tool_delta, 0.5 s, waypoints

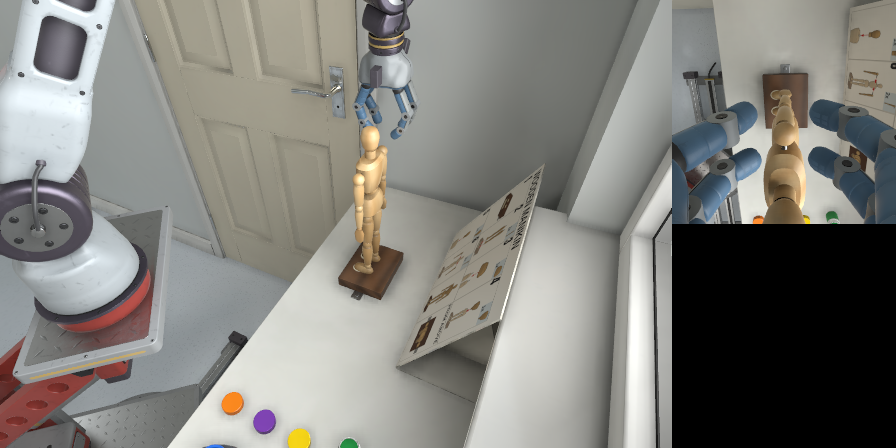R 72 408 730, 2 100 6, 88 1 -47, 34, tips 18 -25 147, 18 25 147, -18 25 147, -18 -25 146. Base. Camera 774, -4 67 74, 100 7 0

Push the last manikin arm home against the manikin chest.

R564500473500500500501t500500500i500499500m500500500r500500500 B500500500
